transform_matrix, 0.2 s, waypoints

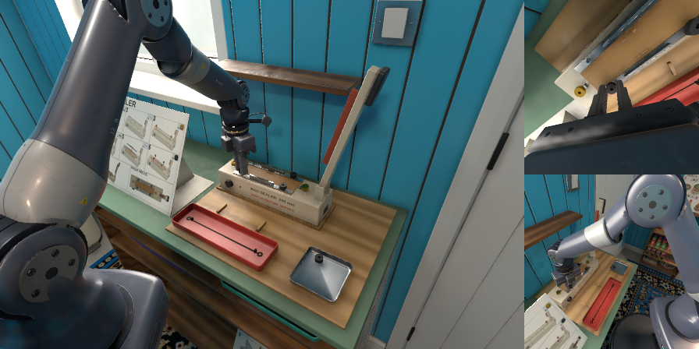R 545 -215 105, 0 0 -100, -83 -56 0, 19. Base. Camera -168 -311 600, 81 4 -59, 1 -100 -6
matrix: 0.557 -0.830 -0.005 0.545 -0.830 -0.557 -0.002 -0.215 -0.001 0.005 -1.000 0.105; gripper: 0.019
base: 0.000 0.000 0.000

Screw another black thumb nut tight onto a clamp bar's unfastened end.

matrix: 0.084 -0.996 -0.003 0.545 -0.996 -0.084 -0.003 -0.216 0.003 0.003 -1.000 0.105; gripper: 0.016
